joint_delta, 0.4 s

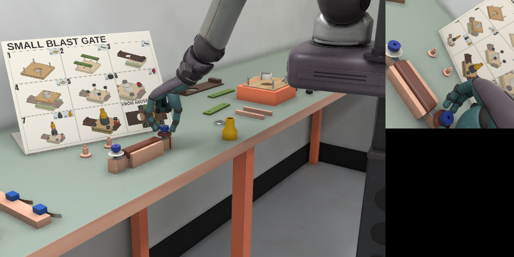R joints -71 64 -47 123 -30 -31 77, 446 186 65, 0 0 -100, 98 18 0, 29, tips 15 25 124, 24 69 125, 6 69 125, -10 40 66, -21 39 60. Torso joints 836. Base. Camera -133 1173 448, 43 -84 -32, -89 -45 0

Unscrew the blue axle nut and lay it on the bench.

R512506493501474455472485t500508500i500493500m500491500r500500499l500500500 B500500500
